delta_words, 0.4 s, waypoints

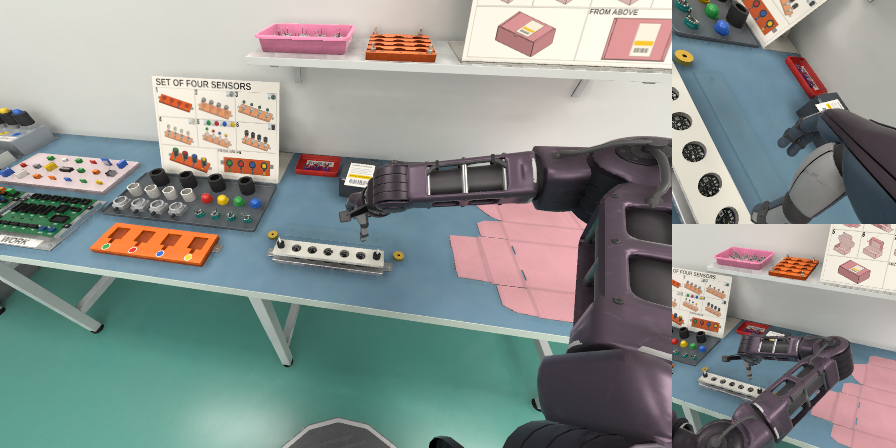R 49 424 403, 0 100 -1, -29 1 96, 58, tips 13 4 104, 20 75 105, 6 74 105, -8 33 54, -18 33 50. Base. Head -12 46. Camera 522, 0 72 69, 100 0 0

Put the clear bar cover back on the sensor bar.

R left 54 down 41 away 52 cw 24 open 1t500499500i500500500m500500500r500500501l500500500 B500500500
